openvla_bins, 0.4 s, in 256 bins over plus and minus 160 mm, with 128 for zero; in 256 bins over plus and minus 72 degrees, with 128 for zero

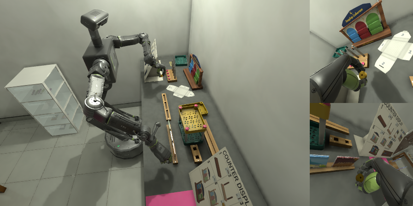R 58 325 898, 8 72 69, 83 33 -45, 20, tips 15 28 124, 24 63 125, 6 63 125, -10 42 57, -22 42 51. L 62 -254 1414, 9 72 69, -84 43 -34, 20, tips 15 -28 124, 23 -62 125, 6 -63 125, -10 -43 56, -22 -42 51. Base. Camera 925, -8 -72 -69

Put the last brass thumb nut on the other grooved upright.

125 59 147 127 115 115 14 128 131 128 128 126 128 128 128 128 127 129 127 128 128 128 161 83 107 127 117 118 13 128 128 128 128 128 128 128 128 128 128 128 128 128 128 128 128 128 128
